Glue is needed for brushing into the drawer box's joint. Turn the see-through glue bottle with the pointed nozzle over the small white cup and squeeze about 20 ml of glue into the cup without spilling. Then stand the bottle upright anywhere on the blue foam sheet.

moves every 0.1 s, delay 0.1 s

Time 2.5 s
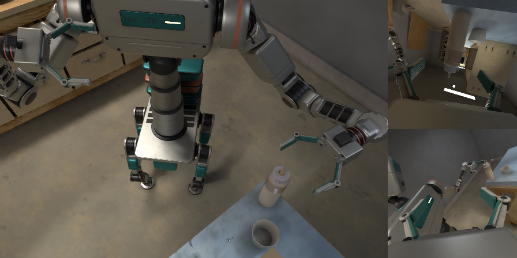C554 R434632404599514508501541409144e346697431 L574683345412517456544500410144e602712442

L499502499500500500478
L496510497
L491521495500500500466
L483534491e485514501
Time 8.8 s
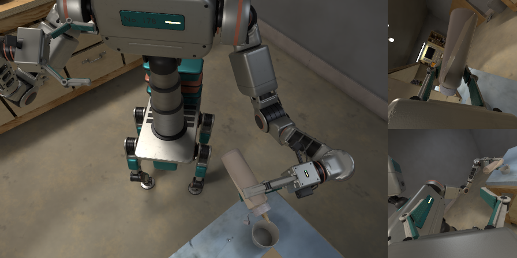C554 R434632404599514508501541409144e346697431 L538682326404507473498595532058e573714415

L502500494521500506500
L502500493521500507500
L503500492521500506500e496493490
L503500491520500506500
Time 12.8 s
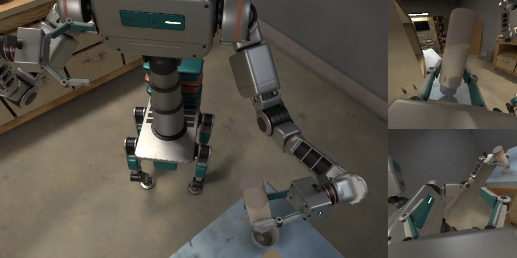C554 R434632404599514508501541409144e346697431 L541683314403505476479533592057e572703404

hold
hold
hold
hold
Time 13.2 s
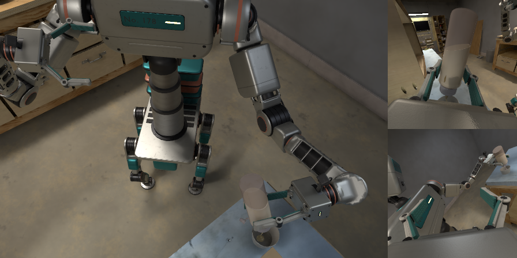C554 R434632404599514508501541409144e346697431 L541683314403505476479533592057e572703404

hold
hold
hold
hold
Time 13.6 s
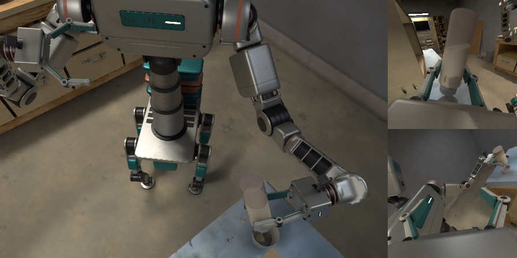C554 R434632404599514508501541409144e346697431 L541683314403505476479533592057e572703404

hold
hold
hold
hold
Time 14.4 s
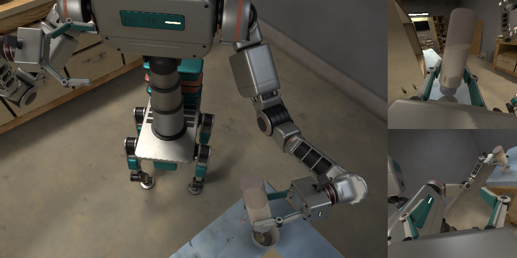C554 R434632404599514508501541409144e346697431 L541683314403505476479533592057e572703404

hold
hold
hold
hold
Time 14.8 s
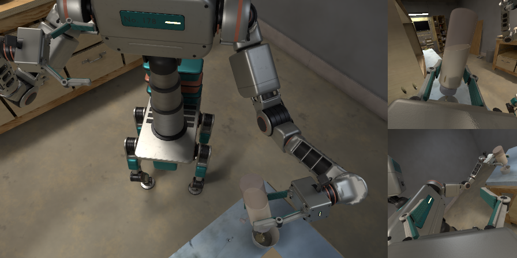C554 R434632404599514508501541409144e346697431 L541683314403505476479533592057e572703404

hold
hold
hold
hold
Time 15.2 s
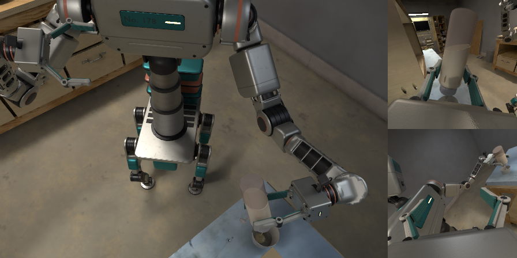C554 R434632404599514508501541409144e346697431 L541683314403505476479533592057e572703404

hold
hold
hold
hold
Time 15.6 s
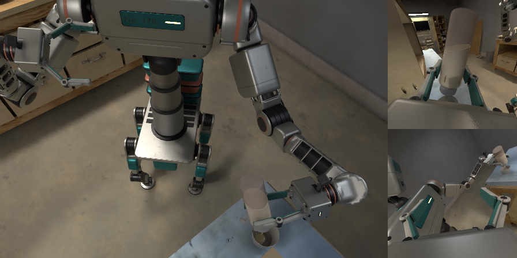C554 R434632404599514508501541409144e346697431 L541683314403505476479533592057e572703404

hold
hold
hold
hold
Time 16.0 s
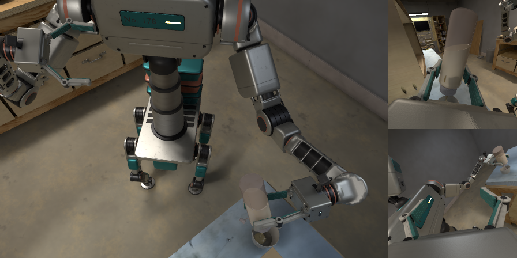C554 R434632404599514508501541409144e346697431 L541683314403505476479533592057e572703404

hold
hold
hold
hold
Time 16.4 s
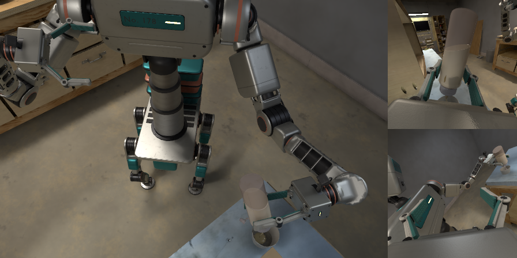C554 R434632404599514508501541409144e346697431 L541683314403505476479533592057e572703404

hold
hold
hold
hold
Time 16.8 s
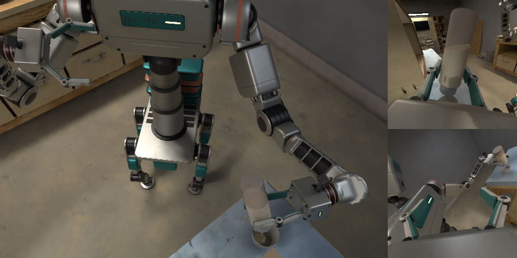C554 R434632404599514508501541409144e346697431 L541683314403505476479533592057e572703404

hold
hold
hold
hold
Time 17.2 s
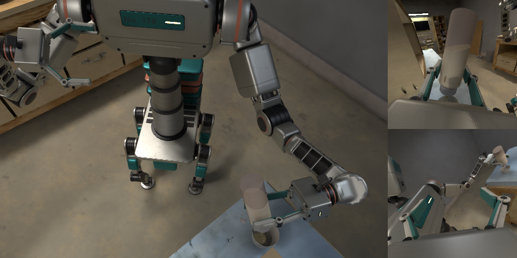C554 R434632404599514508501541409144e346697431 L541683314403505476479533592057e572703404

hold
hold
hold
hold
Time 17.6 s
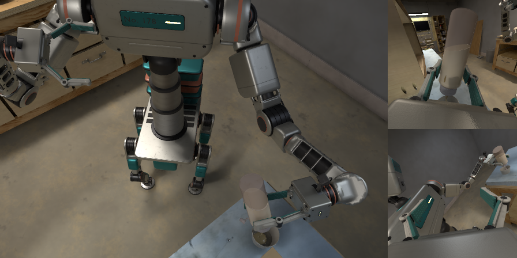C554 R434632404599514508501541409144e346697431 L541683314403505476479533592057e572703404

hold
hold
hold
hold
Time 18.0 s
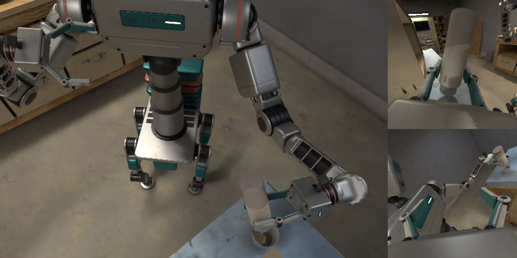C554 R434632404599514508501541409144e346697431 L541683314403505476479533592057e572703404

hold
hold
hold
hold
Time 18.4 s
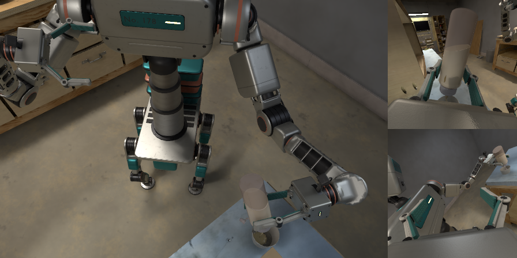C554 R434632404599514508501541409144e346697431 L541683314403505476479533592057e572703404

hold
hold
hold
hold
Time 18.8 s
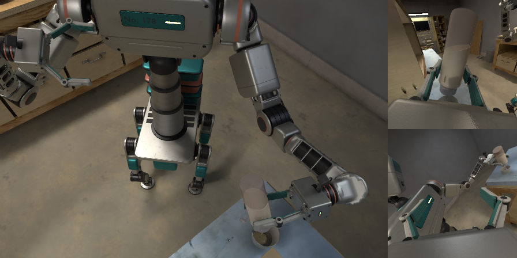C554 R434632404599514508501541409144e346697431 L541683314403505476479533592057e572703404

hold
hold
hold
hold
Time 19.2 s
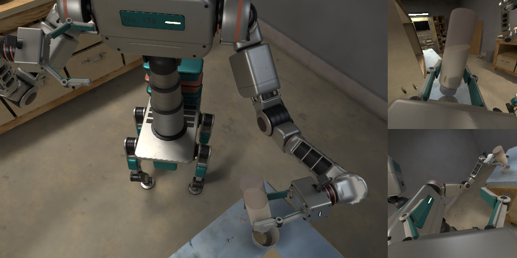C554 R434632404599514508501541409144e346697431 L541683314403505476479533592057e572703404

hold
hold
hold
hold
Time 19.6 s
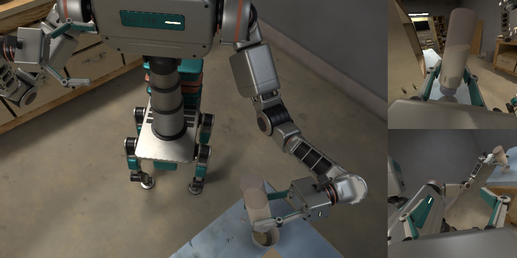C554 R434632404599514508501541409144e346697431 L541683314403505476479533592057e572703404

hold
hold
hold
hold
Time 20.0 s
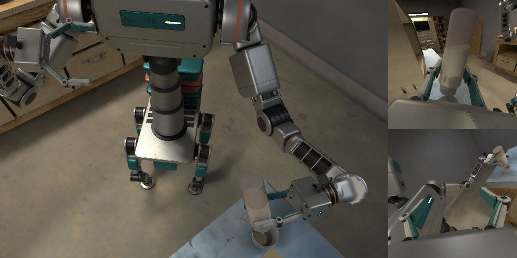C554 R434632404599514508501541409144e346697431 L541683314403505476479533592057e572703404

hold
hold
hold
hold
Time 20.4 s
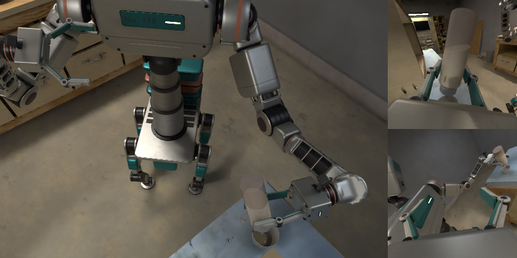C554 R434632404599514508501541409144e346697431 L541683314403505476479533592057e572703404

hold
hold
hold
hold
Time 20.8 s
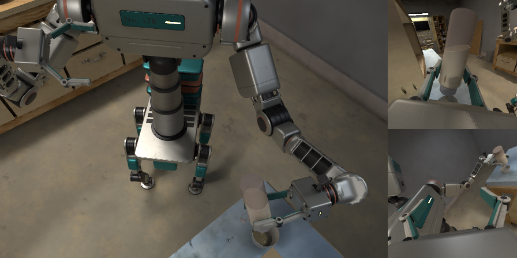C554 R434632404599514508501541409144e346697431 L541683314403505476479533592057e572703404

hold
hold
hold
hold
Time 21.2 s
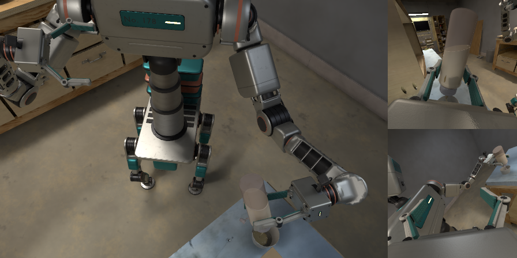C554 R434632404599514508501541409144e346697431 L541683314403505476479533592057e572703404

hold
hold
hold
hold
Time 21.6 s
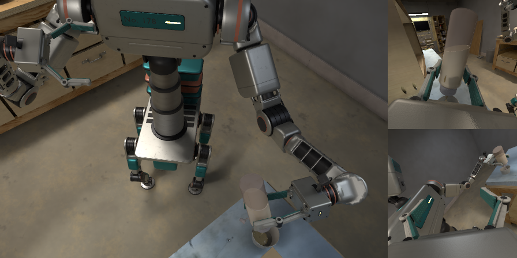C554 R434632404599514508501541409144e346697431 L541683314403505476479533592057e572703404

hold
hold
hold
hold
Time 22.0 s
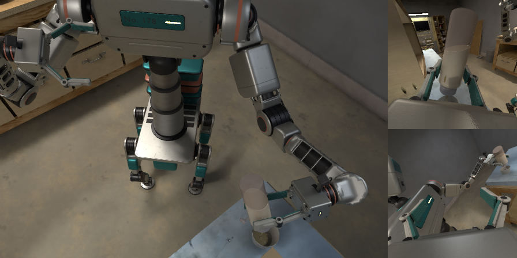C554 R434632404599514508501541409144e346697431 L541683314403505476479533592057e572703404

hold
hold
hold
hold
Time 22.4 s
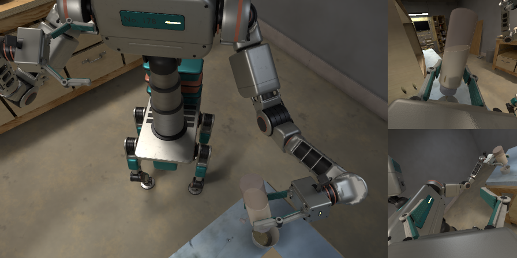C554 R434632404599514508501541409144e346697431 L541683314403505476479533592057e572703404

hold
hold
hold
hold
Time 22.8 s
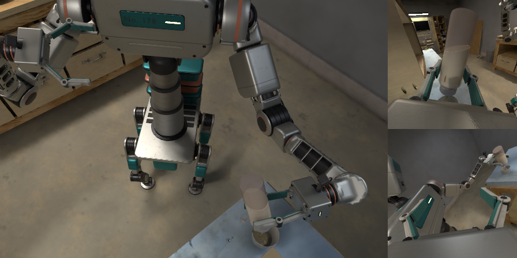C554 R434632404599514508501541409144e346697431 L541683314403505476479533592057e572703404

hold
hold
hold
hold
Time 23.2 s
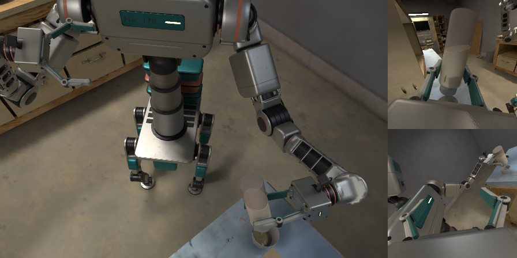C554 R434632404599514508501541409144e346697431 L541683314403505476479533592057e572703404

hold
hold
hold
hold
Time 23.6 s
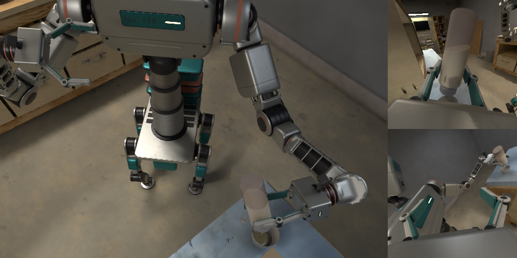C554 R434632404599514508501541409144e346697431 L541683314403505476479533592057e572703404

hold
hold
hold
hold
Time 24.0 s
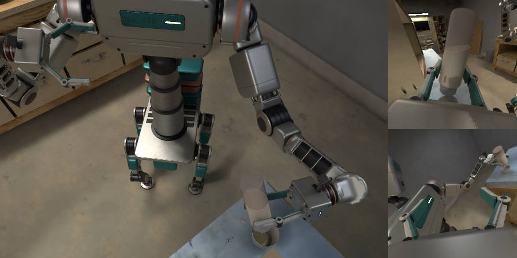C554 R434632404599514508501541409144e346697431 L541683314403505476479533592057e572703404

hold
hold
hold
hold
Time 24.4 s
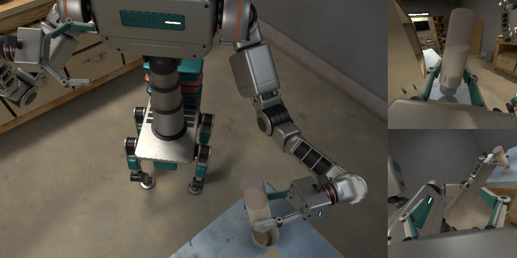C554 R434632404599514508501541409144e346697431 L541683314403505476479533592057e572703404

hold
hold
hold
hold
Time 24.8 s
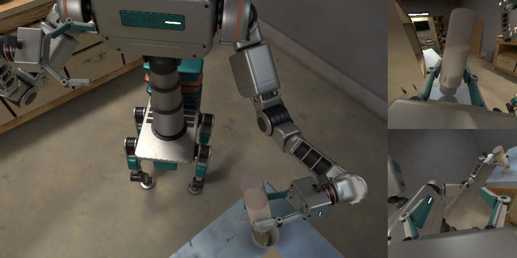C554 R434632404599514508501541409144e346697431 L541683314403505476479533592057e572703404

hold
hold
hold
hold
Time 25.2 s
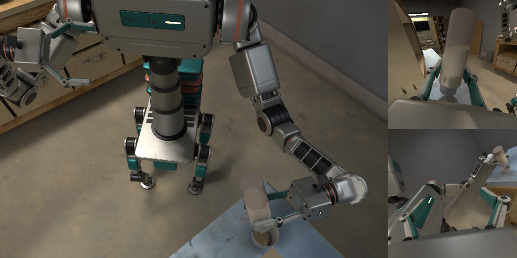C554 R434632404599514508501541409144e346697431 L541683314403505476479533592057e572703404

hold
hold
hold
hold
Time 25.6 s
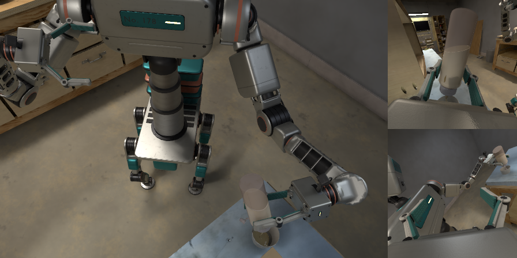C554 R434632404599514508501541409144e346697431 L541683314403505476479533592057e572703404

hold
hold
hold
hold
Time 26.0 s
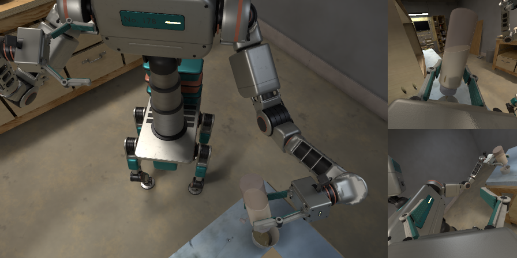C554 R434632404599514508501541409144e346697431 L541683314403505476479533592057e572703404

hold
hold
hold
hold
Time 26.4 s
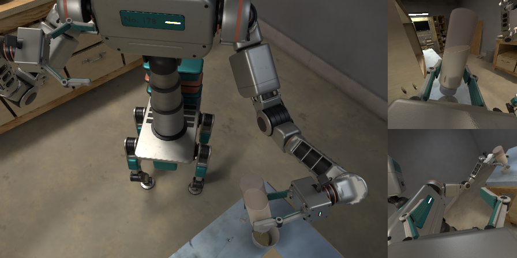C554 R434632404599514508501541409144e346697431 L541683314403505476479533592057e572703404

hold
hold
hold
hold
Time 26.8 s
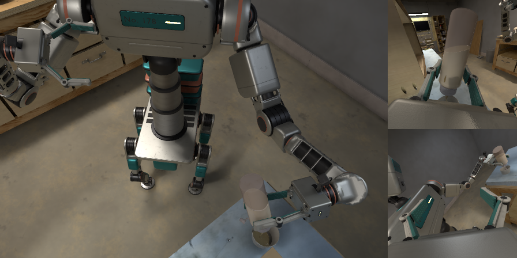C554 R434632404599514508501541409144e346697431 L541683314403505476479533592057e572703404

hold
hold
hold
hold
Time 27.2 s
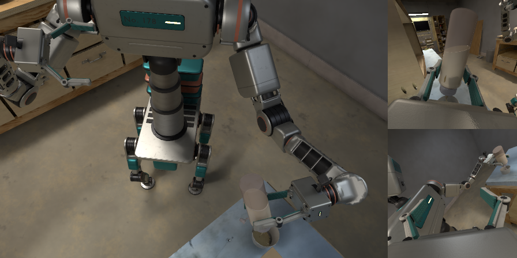C554 R434632404599514508501541409144e346697431 L541683314403505476479533592057e572703404

hold
hold
hold
hold
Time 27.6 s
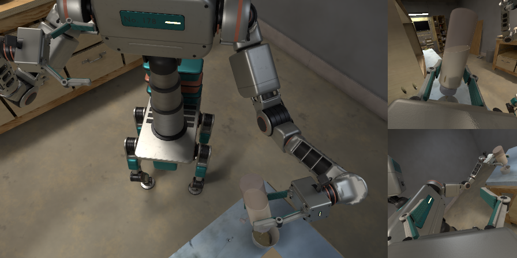C554 R434632404599514508501541409144e346697431 L541683314403505476479533592057e572703404

hold
hold
hold
hold
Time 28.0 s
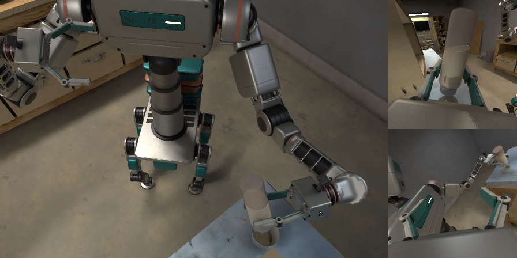C554 R434632404599514508501541409144e346697431 L541683314403505476479533592057e572703404

hold
hold
hold
hold
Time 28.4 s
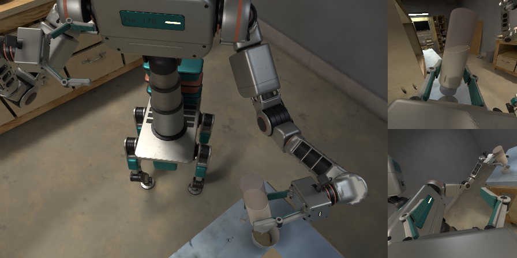C554 R434632404599514508501541409144e346697431 L541683314403505476479533592057e572703404

hold
hold
hold
hold
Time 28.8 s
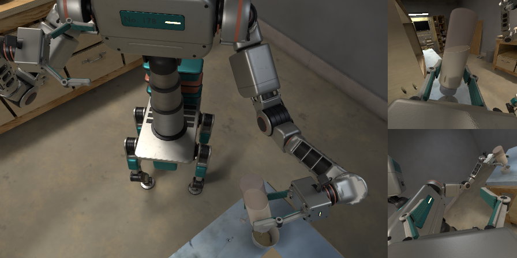C554 R434632404599514508501541409144e346697431 L541683314403505476479533592057e572703404

hold
hold
hold
hold
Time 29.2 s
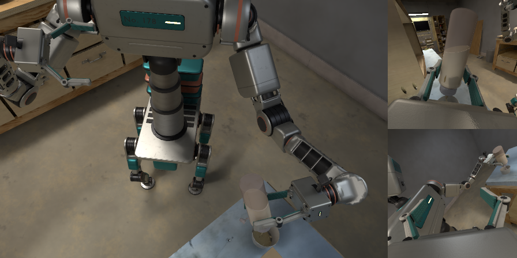C554 R434632404599514508501541409144e346697431 L541683314403505476479533592057e572703404

hold
hold
hold
hold
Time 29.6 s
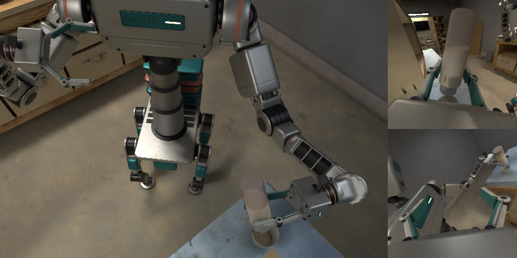C554 R434632404599514508501541409144e346697431 L541683314403505476479533592057e572703404

hold
hold
hold
hold
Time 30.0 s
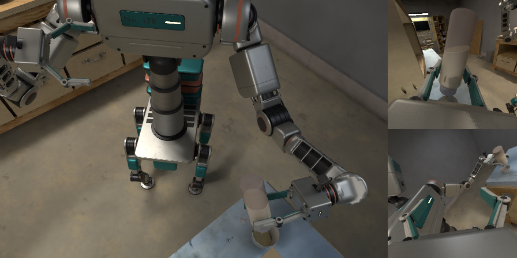C554 R434632404599514508501541409144e346697431 L541683314403505476479533592057e572703404

hold
hold
hold
hold
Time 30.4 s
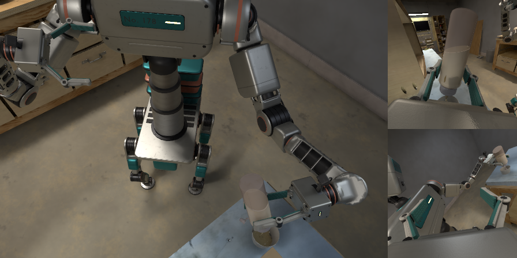C554 R434632404599514508501541409144e346697431 L541683314403505476479533592057e572703404

hold
hold
hold
hold
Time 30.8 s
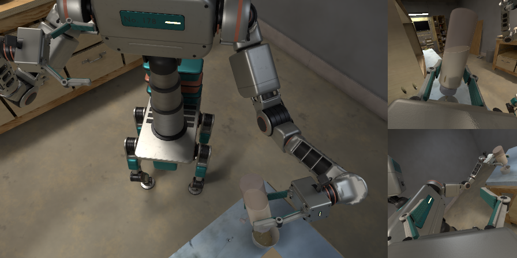C554 R434632404599514508501541409144e346697431 L541683314403505476479533592057e572703404

hold
hold
hold
hold
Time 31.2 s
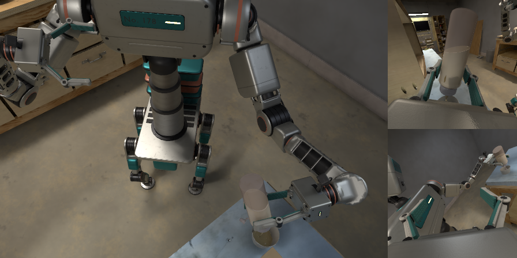C554 R434632404599514508501541409144e346697431 L541683314403505476479533592057e572703404

hold
hold
hold
hold
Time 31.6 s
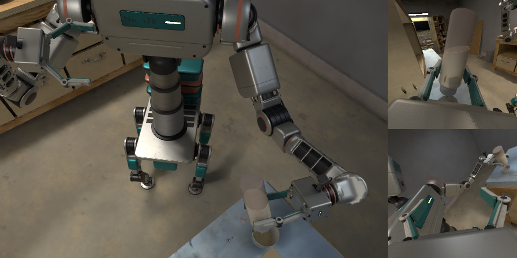C554 R434632404599514508501541409144e346697431 L541683314403505476479533592057e572703404

hold
hold
hold
hold
